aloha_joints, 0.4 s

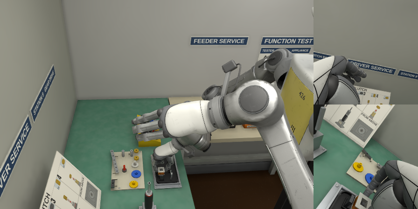R joints 33 32 -69 109 4 -75 75, 564 -66 851, 3 1 -100, 99 11 3, 14, tips 15 30 134, 17 70 135, 7 49 68, -11 47 60. L joints 45 75 -7 135 68 -79 105, 586 266 1394, 34 -66 -67, -90 -43 -3, 104, tips 9 10 133, 25 -112 135, 7 -113 135, -11 -113 131. Torso joints 832. Camera 600 762 1776, 0 -83 -56, -100 -2 4
[0.789, 1.304, -0.114, 2.350, 1.193, -1.382, 1.831, 1.00, 0.009, 0.010, 0.133, 0.025, -0.112, 0.135, 0.007, -0.113, 0.135, -0.011, -0.113, 0.131, 0.572, 0.566, -1.198, 1.899, 0.069, -1.314, 1.315, 0.13, 0.015, 0.030, 0.134, 0.017, 0.070, 0.135, 0.007, 0.049, 0.068, -0.011, 0.047, 0.060, 0.832]

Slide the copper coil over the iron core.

[0.789, 1.304, -0.114, 2.350, 1.193, -1.382, 1.831, 1.00, 0.009, 0.010, 0.133, 0.025, -0.112, 0.135, 0.007, -0.113, 0.135, -0.011, -0.113, 0.131, 0.558, 0.558, -1.203, 1.871, 0.051, -1.288, 1.318, 0.00, 0.015, 0.033, 0.133, 0.017, 0.066, 0.134, 0.007, 0.049, 0.068, -0.011, 0.047, 0.060, 0.832]
